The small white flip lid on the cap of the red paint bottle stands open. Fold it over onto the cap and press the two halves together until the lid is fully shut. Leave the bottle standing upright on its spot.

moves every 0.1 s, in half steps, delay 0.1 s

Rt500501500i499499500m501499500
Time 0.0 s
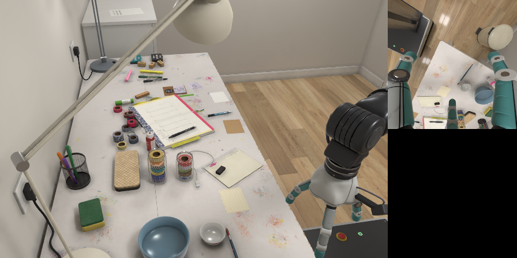C535 R570642362500600500402500483142t500418647i571541647m429541647e590580378

Rt500502500i495497501m505497501
Rt500520506i494497501m519489506
Rt500521506i494496501m519489505
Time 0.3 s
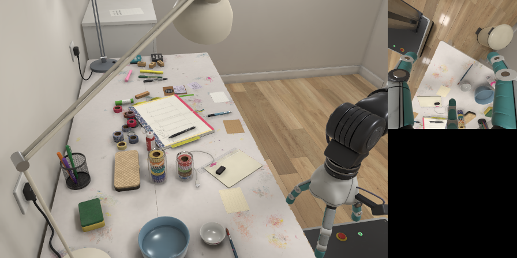C535 R570642362500600500402500483141t500420647i568539647m433539648e590580378

Rt500519504i494496501m519489504
Rt500510501i494496501m518490502
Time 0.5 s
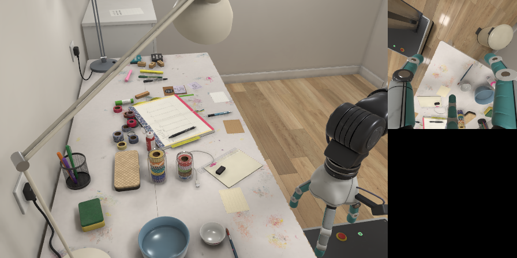C535 R570642362500600500402500483116t500437652i564537648m446531652e590580378

Rt500507500i494497500m515491500
Rt500507499i494497500m512493499
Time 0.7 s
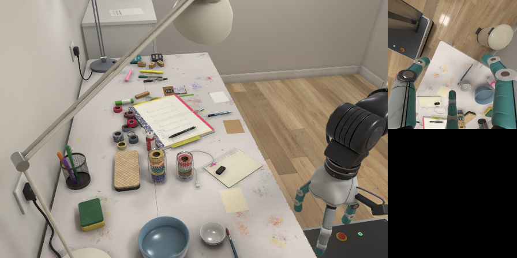C535 R570642362500600500402500483102t500443652i560534649m456525653e590580378

Rt500507499i495497499m508496498
Rt500508498i495497499m506497498
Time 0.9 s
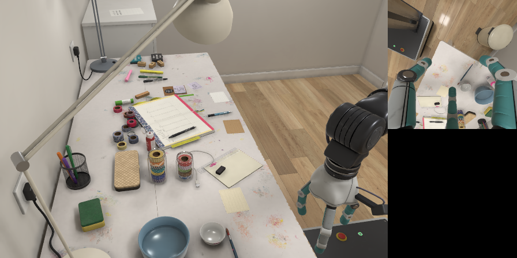C535 R570642362500600500402500483088t500449652i556532648m465520652e590580378

Rt500510497i495497499m506497497
Rt500511496i495497499m506497497
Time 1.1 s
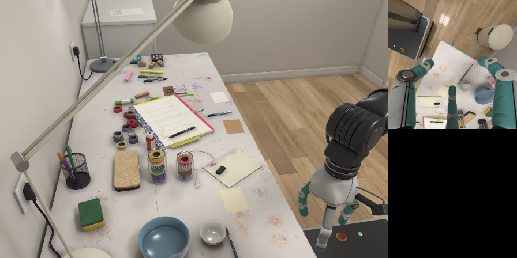C535 R570642362500600500402500483082t500453651i553530648m467519651e590580378

Rt500510496m505497497
Rm504498498
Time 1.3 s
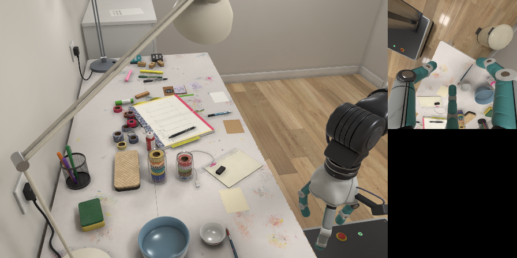C535 R570642362500600500402500483071t500460648i550529647m471517649e590580378

R501500504500502500500
R499500518498506498500m501499499
